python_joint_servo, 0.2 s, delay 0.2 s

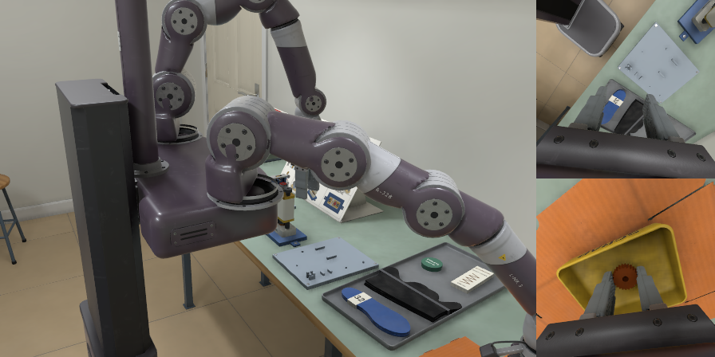R joints 39 100 4 33 1 43 -20, 461 -514 27, 0 0 -100, 33 94 1, 34. L joints -22 14 42 104 2 20 -39, 355 65 271, 0 -1 -100, 86 51 -1, 55. Torso joints 917. Base. Camera -274 -894 742, 44 82 -36, 88 -47 1
right.servo_j([0.686, 1.737, 0.070, 0.574, 0.011, 0.758, -0.353])
right.gripper.move(0.034)
left.servo_j([-0.388, 0.243, 0.726, 1.813, 0.036, 0.353, -0.686])
left.gripper.move(0.055)
torso.move(0.917)
base.move(0.000, 0.000, 0.000)

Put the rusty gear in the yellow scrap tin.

right.servo_j([0.686, 1.739, 0.071, 0.574, 0.010, 0.755, -0.352])
right.gripper.move(0.050)
left.servo_j([-0.387, 0.241, 0.726, 1.814, 0.037, 0.353, -0.687])
